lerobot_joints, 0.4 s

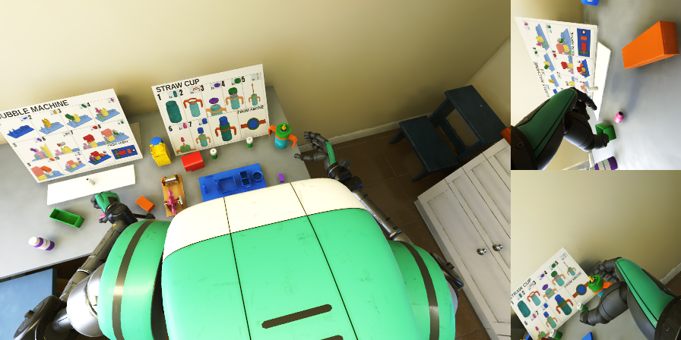R joints 13 42 -42 92 37 3 85, 519 -101 983, 32 92 -24, 94 -33 -1, 81, tips 15 -1 124, 21 95 125, 4 95 125, -13 95 122, -27 93 108. L joints -40 48 7 102 -20 -59 41, 248 603 869, -25 71 -66, -95 -32 2, 35, tips 15 -12 125, 15 -80 125, 7 -43 74, -10 -40 66, -21 -39 59. Torso joints 418. Base. Camera -17 25 1849, 44 4 -90, 9 -100 0
{"right_j1.pos": 13.0, "right_j2.pos": 41.7, "right_j3.pos": -42.3, "right_j4.pos": 91.7, "right_j5.pos": 37.5, "right_j6.pos": 3.2, "right_j7.pos": 84.7, "right_grip.pos": 85, "right_thumb_x.pos": 15.2, "right_thumb_y.pos": -1.3, "right_thumb_z.pos": 124.1, "right_index_x.pos": 21.0, "right_index_y.pos": 95.3, "right_index_z.pos": 125.4, "right_middle_x.pos": 3.6, "right_middle_y.pos": 94.8, "right_middle_z.pos": 125.1, "right_ring_x.pos": -13.0, "right_ring_y.pos": 95.4, "right_ring_z.pos": 121.8, "right_little_x.pos": -26.8, "right_little_y.pos": 93.3, "right_little_z.pos": 107.6, "left_j1.pos": -40.0, "left_j2.pos": 48.4, "left_j3.pos": 7.2, "left_j4.pos": 101.7, "left_j5.pos": -20.3, "left_j6.pos": -58.5, "left_j7.pos": 41.3, "left_grip.pos": 36, "left_thumb_x.pos": 15.4, "left_thumb_y.pos": -11.9, "left_thumb_z.pos": 124.5, "left_index_x.pos": 15.0, "left_index_y.pos": -80.2, "left_index_z.pos": 125.3, "left_middle_x.pos": 6.6, "left_middle_y.pos": -43.1, "left_middle_z.pos": 74.5, "left_ring_x.pos": -9.8, "left_ring_y.pos": -40.5, "left_ring_z.pos": 66.3, "left_little_x.pos": -21.4, "left_little_y.pos": -38.7, "left_little_z.pos": 59.4, "t1.pos": 417.8, "forward.pos": 0.0, "left.pos": 0.0, "turn_left.pos": 0.0}

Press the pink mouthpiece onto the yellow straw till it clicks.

{"right_j1.pos": 13.0, "right_j2.pos": 41.7, "right_j3.pos": -42.3, "right_j4.pos": 91.7, "right_j5.pos": 37.5, "right_j6.pos": 3.2, "right_j7.pos": 84.7, "right_grip.pos": 85, "right_thumb_x.pos": 15.3, "right_thumb_y.pos": -1.4, "right_thumb_z.pos": 124.0, "right_index_x.pos": 21.0, "right_index_y.pos": 95.5, "right_index_z.pos": 125.3, "right_middle_x.pos": 3.6, "right_middle_y.pos": 94.8, "right_middle_z.pos": 125.1, "right_ring_x.pos": -13.0, "right_ring_y.pos": 95.5, "right_ring_z.pos": 121.8, "right_little_x.pos": -27.7, "right_little_y.pos": 96.0, "right_little_z.pos": 107.0, "left_j1.pos": -37.6, "left_j2.pos": 47.0, "left_j3.pos": 4.8, "left_j4.pos": 98.8, "left_j5.pos": -22.4, "left_j6.pos": -57.2, "left_j7.pos": 42.3, "left_grip.pos": 22, "left_thumb_x.pos": 15.4, "left_thumb_y.pos": -20.1, "left_thumb_z.pos": 124.5, "left_index_x.pos": 15.0, "left_index_y.pos": -70.4, "left_index_z.pos": 125.3, "left_middle_x.pos": 6.6, "left_middle_y.pos": -43.1, "left_middle_z.pos": 74.3, "left_ring_x.pos": -9.8, "left_ring_y.pos": -40.4, "left_ring_z.pos": 65.8, "left_little_x.pos": -21.1, "left_little_y.pos": -38.9, "left_little_z.pos": 59.2, "t1.pos": 417.9, "forward.pos": 0.0, "left.pos": 0.1, "turn_left.pos": 0.0}
